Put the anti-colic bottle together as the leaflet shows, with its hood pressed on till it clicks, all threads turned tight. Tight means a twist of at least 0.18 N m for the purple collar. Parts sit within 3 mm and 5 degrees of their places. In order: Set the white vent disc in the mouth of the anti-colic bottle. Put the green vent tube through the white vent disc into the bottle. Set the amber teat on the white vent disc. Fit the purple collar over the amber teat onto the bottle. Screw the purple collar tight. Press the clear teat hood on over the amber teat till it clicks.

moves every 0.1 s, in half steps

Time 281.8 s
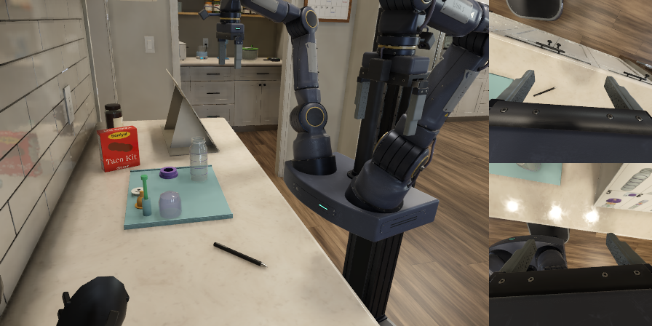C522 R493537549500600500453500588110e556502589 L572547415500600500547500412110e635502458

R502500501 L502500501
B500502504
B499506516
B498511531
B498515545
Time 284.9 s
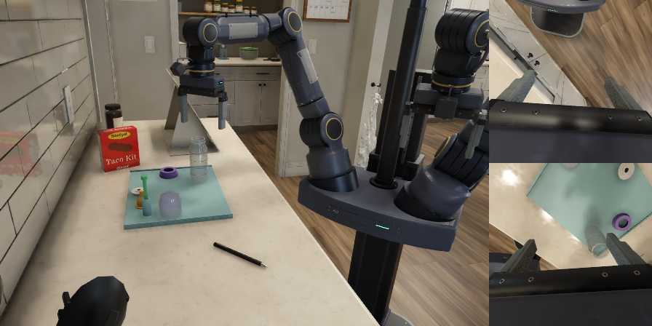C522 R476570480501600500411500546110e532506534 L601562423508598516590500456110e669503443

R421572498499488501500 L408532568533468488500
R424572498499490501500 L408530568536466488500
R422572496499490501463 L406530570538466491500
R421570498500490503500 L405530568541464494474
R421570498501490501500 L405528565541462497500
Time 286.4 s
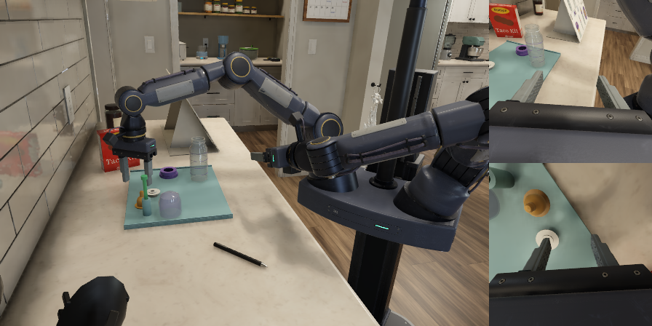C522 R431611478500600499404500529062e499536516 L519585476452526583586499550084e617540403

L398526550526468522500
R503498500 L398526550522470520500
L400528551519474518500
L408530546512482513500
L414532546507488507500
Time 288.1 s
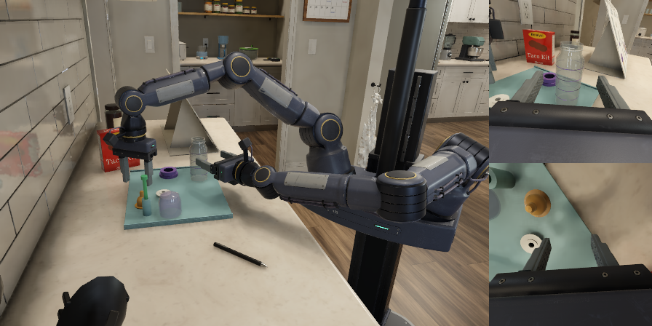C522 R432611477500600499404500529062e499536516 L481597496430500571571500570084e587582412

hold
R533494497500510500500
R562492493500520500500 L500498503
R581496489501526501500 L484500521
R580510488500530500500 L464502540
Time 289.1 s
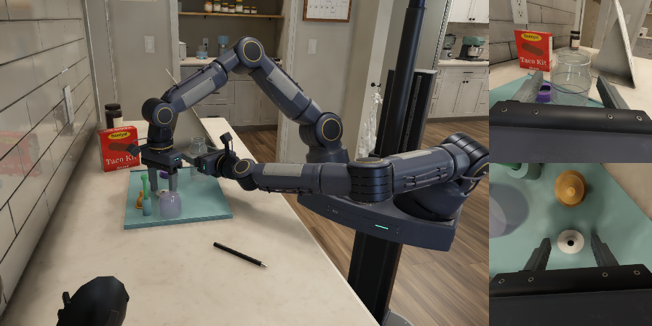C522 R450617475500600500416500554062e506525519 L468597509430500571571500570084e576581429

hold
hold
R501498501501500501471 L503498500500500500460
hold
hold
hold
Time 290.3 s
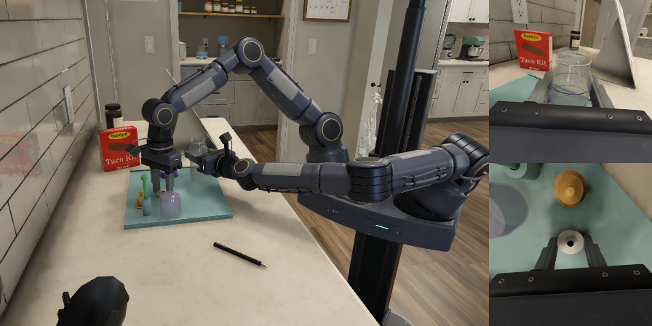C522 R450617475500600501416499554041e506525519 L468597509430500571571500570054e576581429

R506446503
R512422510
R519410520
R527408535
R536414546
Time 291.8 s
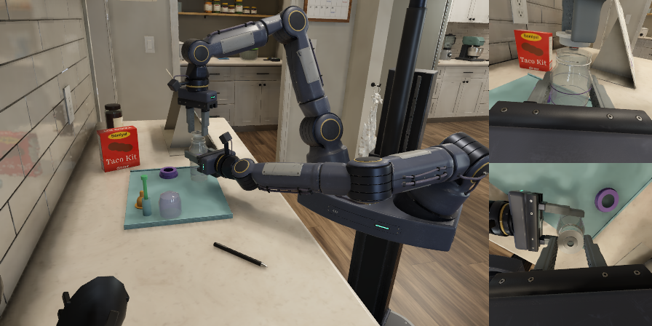C522 R471582505500600500415500553041e539504540 L468597509430500571571500570054e576581429

R504498502
hold
R503500500
R503502500
R503506500
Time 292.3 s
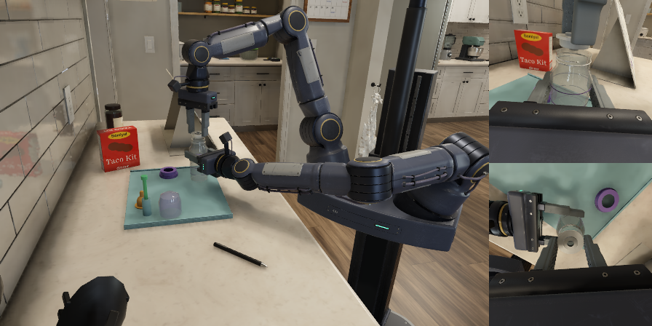C522 R472582505500600500416499554041e539504540 L468597509430500571571500570054e576581429

R504508502
R504510502
R503508500
R501506501
R501504501
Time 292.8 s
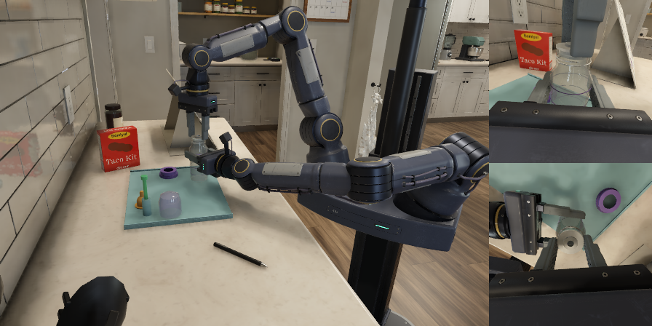C522 R472585505500600500416499554041e539504540 L468597509430500571571500570054e576581429

R503500500500500500514
hold
hold
hold
hold
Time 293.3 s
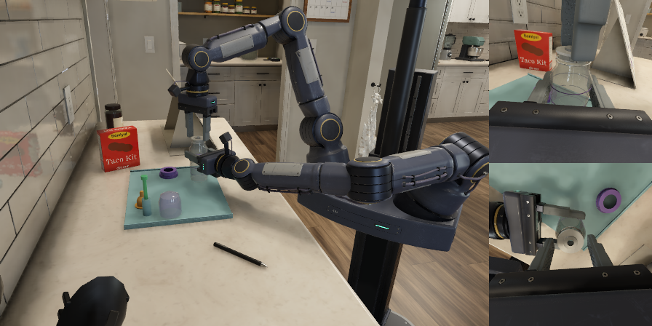C522 R472585505500600501416500554055e539504540 L468597509430500571571500570054e576581429

hold
hold
hold
R489496474493492504500
R473496443486482508500
R458494415476470512500
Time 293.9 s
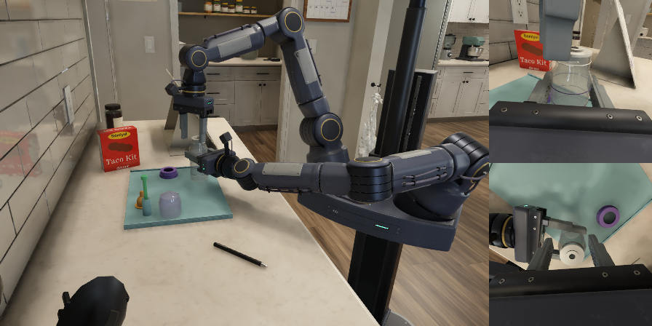C522 R467585497497600493411500546055e536505539 L468597509430500571571500570054e576581429

R452492400467460515487
R451490393461454514500
R454490390459452512500
R454490387456450509500
R454492390455452504500e417558485
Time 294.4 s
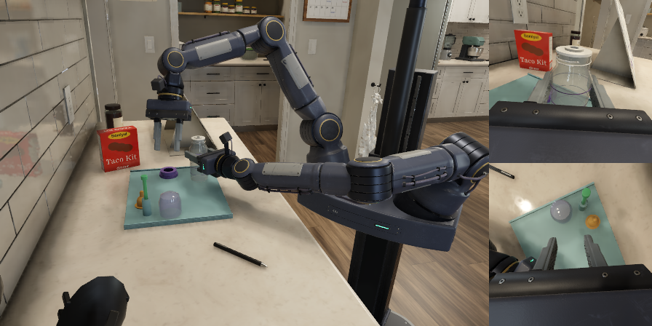C522 R454583467499590456400500504042e522512533 L468597509430500571571500570054e576581429

R457494400459458500500
R462498407465464500500
R474506431475474499500
R487514457484484498500
R496510482
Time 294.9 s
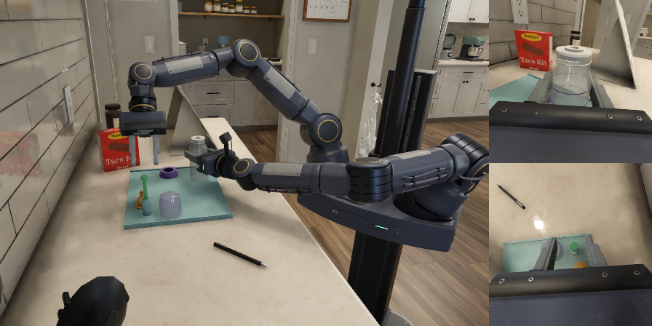C522 R446585448514577438403500478042e504528527 L468597509430500571571500570054e576581429

R500502494497498500500
R503496500
hold
R503502500
R501520499
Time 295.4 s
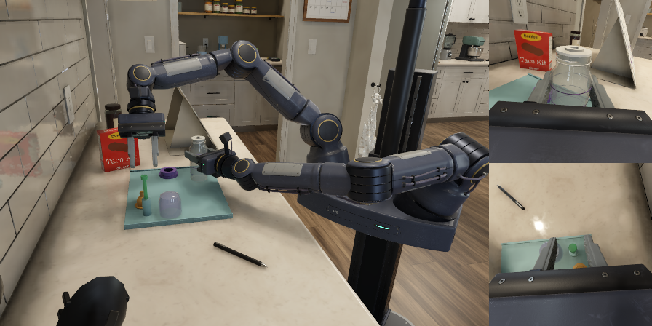C522 R446586448515576437403500477042e503529527 L468597509430500571571500570054e576581429

R499538499
R500534500
R503518500
R503504500
hold
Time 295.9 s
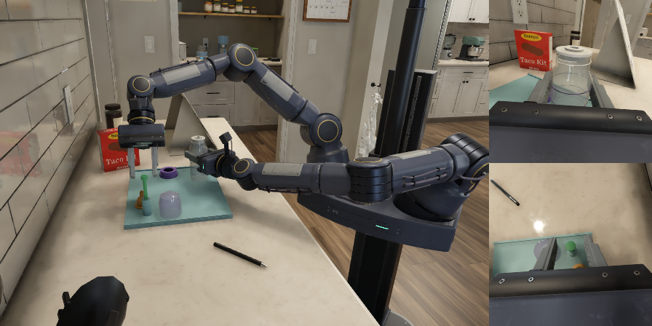C522 R445592448515576437403500477042e501531527 L468597509430500571571500570054e576581429

R504498502500500500468
hold
hold
hold
hold
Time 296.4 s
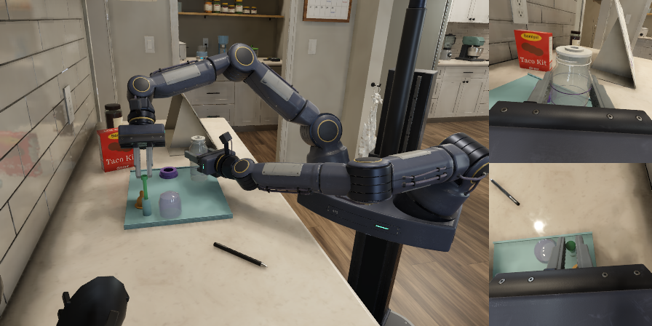C522 R445592448515576437403500477015e501531527 L468597509430500571571500570054e576581429

hold
R503492500
R503470500499500501494
R503444500499500501504
R504420502
R507408507
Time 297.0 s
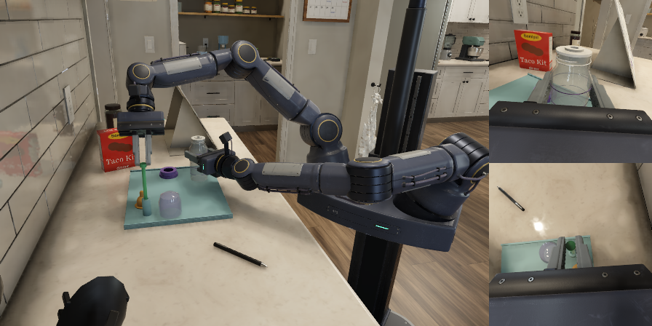C522 R445582448514576437403500478015e504529526 L468597509430500571571500570054e576581429

R516410529
R528422550
R538434569500500500500
R543450578
R544458585
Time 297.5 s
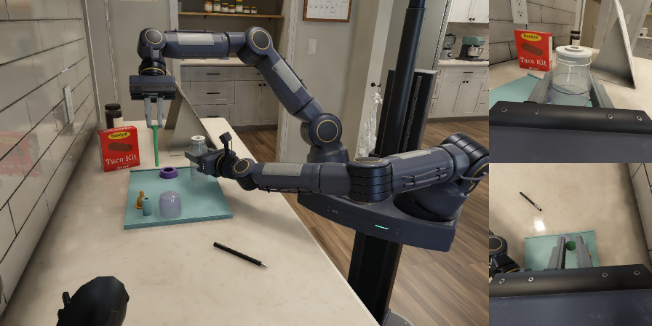C522 R451564460514576437402499478015e514518535 L468597509430500571571500570054e576581429

R547464588
R547468588
R546474586
R547476590
R547478590
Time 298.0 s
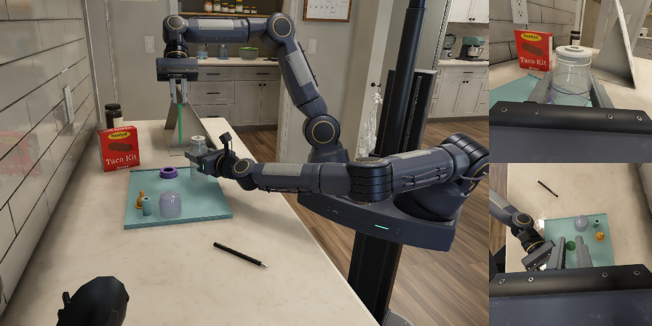C522 R464554486514576437402499478015e532508543 L468597509430500571571500570054e576581429

R544484585
R542494576
R531508556
R517518533
R509514516
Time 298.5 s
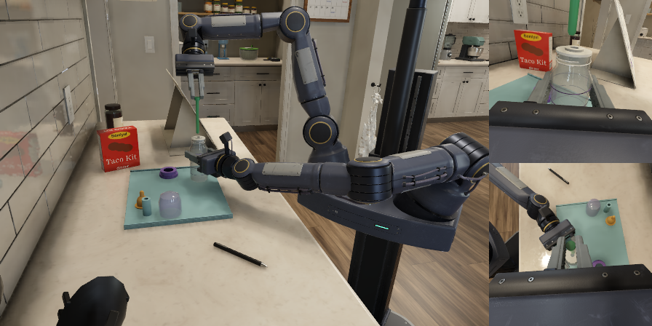C522 R472555503514576437402500478015e542504543 L468597509430500571571500570054e576581429

hold
hold
hold
R501502499
R500508500501500501500
R501512501
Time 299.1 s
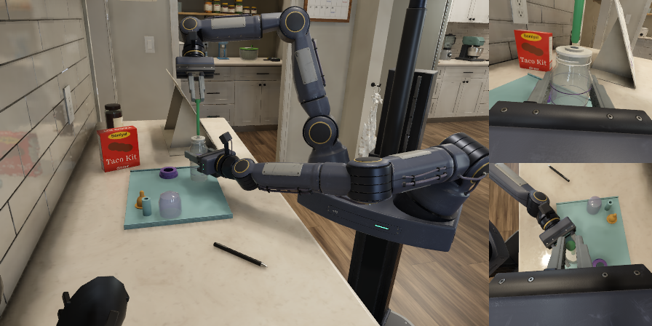C522 R472556503514577437403500478015e542504543 L468597509430500571571500570054e576581429

R503518500
R503530500
R503544500
R503560500
R503568500
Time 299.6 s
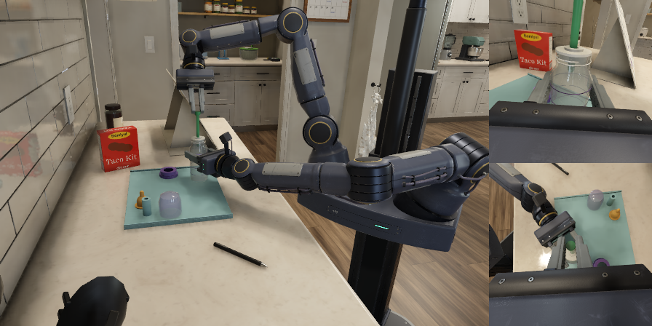C522 R472565503514577437403499478015e541504543 L468597509430500571571500570054e576581429

R503566503
R503560503
R504546502
R503528500
R503512500
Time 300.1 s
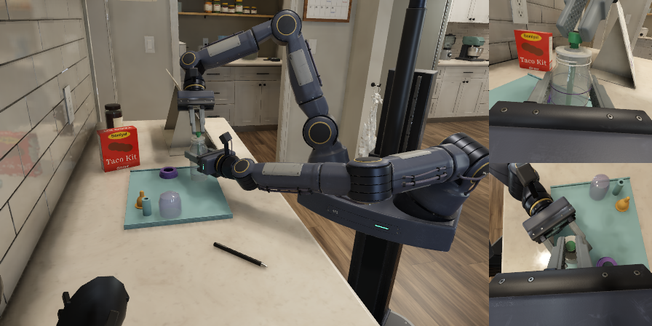C522 R472581503514577437403499478015e537506544 L468597509430500571571500570054e576581429

R503504500500500500514
hold
hold
R504498502
hold
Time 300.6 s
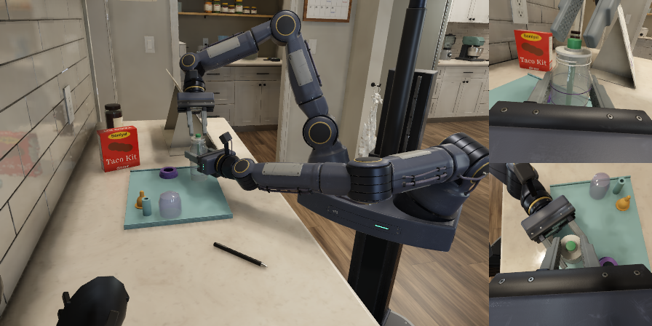C522 R472582503514577437403500478029e536506544 L468597509430500571571500570054e576581429

hold
R503498500
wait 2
R500470497500500500515
R495446489503500500500
R476462460510494502500
